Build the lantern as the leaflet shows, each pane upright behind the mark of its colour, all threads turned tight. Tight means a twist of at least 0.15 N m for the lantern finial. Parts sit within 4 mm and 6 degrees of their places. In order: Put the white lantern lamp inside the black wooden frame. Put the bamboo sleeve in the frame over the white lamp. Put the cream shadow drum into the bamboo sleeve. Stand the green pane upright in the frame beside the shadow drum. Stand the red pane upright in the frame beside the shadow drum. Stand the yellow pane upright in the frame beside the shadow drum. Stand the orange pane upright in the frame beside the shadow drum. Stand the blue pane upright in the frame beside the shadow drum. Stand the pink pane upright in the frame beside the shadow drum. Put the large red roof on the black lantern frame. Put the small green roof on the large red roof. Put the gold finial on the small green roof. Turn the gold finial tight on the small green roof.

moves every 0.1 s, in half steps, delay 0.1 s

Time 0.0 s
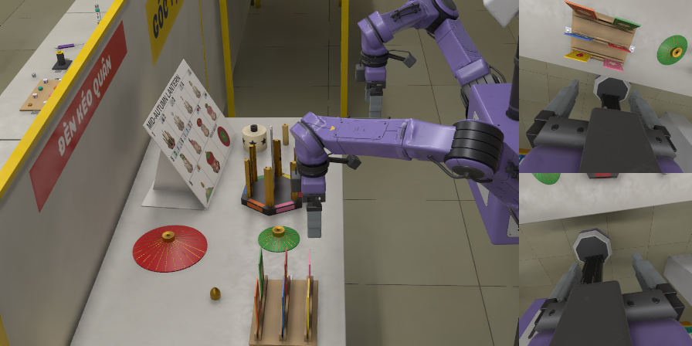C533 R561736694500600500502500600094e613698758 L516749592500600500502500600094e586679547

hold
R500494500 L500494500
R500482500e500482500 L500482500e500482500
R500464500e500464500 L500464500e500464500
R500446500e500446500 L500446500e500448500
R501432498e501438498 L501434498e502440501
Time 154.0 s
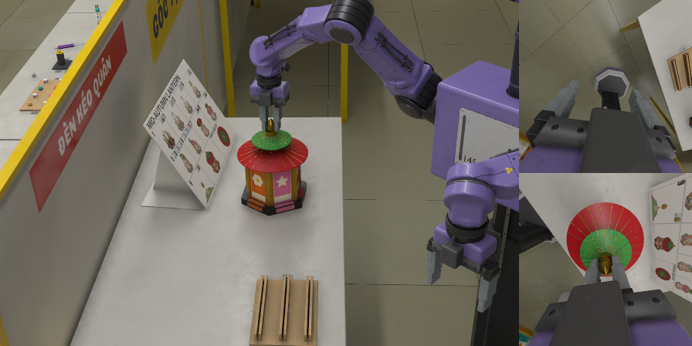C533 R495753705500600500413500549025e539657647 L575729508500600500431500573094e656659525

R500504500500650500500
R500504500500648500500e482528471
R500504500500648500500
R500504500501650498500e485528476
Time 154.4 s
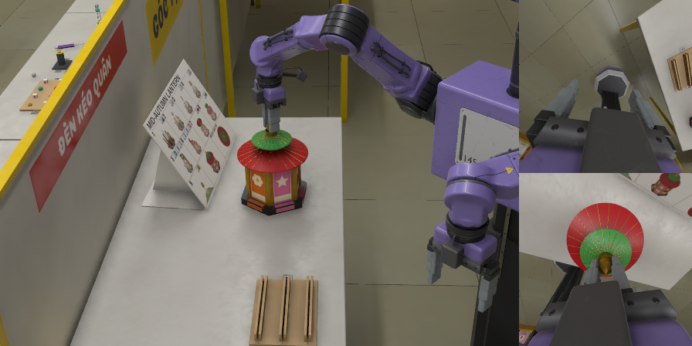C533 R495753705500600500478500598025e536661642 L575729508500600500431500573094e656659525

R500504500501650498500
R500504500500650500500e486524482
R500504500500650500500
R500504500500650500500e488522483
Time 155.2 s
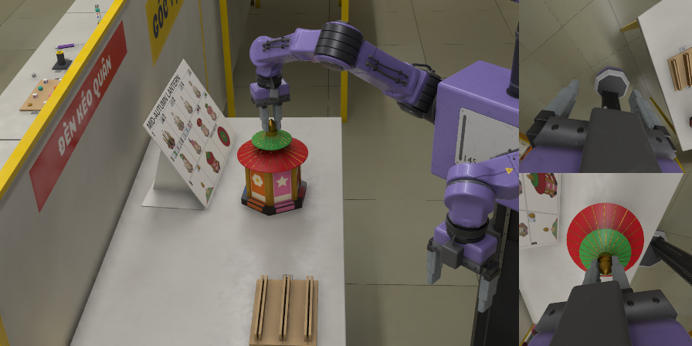C533 R495753705500600500599500510025e533667637 L575729508500600500431500573094e656659525

R500504500500650500500
R500504500500650500500e492518491
R500504500500650500500
R500504500500642500500e493514492
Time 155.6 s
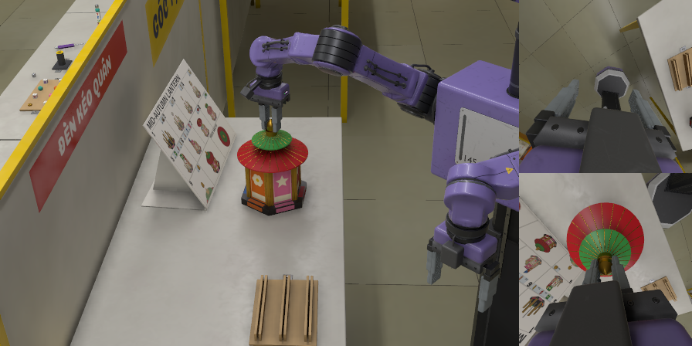C533 R495753705500600500574500432025e532669636 L575729508500600500431500573094e656659525

R500504500500602500500
R500504500500558500500
hold
hold
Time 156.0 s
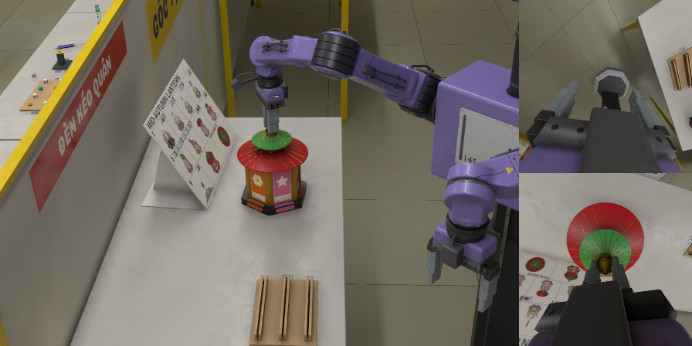C533 R495753705500600500527500404025e532670635 L575729508500600500431500573094e656659525

hold
hold
R500500500500500500500
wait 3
R500502500500452500514
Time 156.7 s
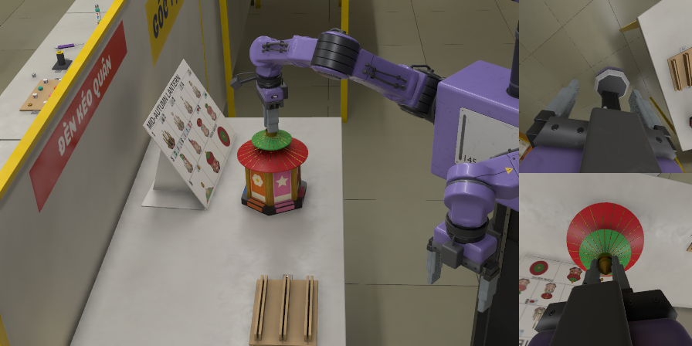C533 R495753705500600500525500403025e532670635 L575729508500600500431500573094e656659525

R500504500500404500500e501496506
R500504500500366500500
R500500500500354500500e504492505
R500498500500352500500
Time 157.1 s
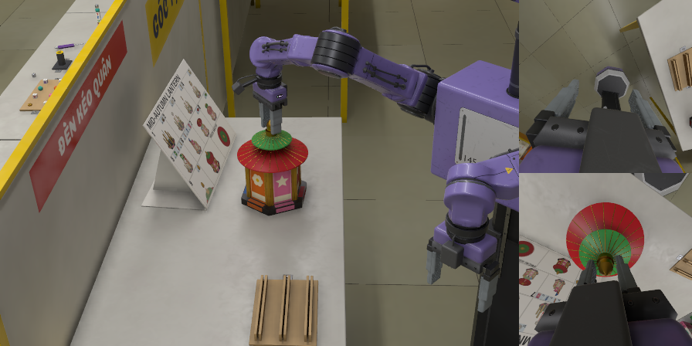C533 R495754705500600500569500427039e532669636 L575729508500600500431500573094e656659525

R502496501500350500500e505490506
R502498501500350500500
R502498501500350500500e506488509
R500500500500350500500
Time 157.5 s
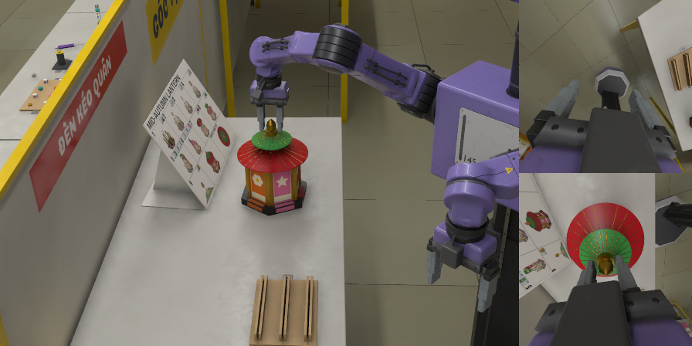C533 R495753705500600500600500503039e533667638 L575729508500600500431500573094e656659525

R500500500500350500500e507484510
R500500500500350500500
R500500500500350500500e509484512
R500500500500350500500
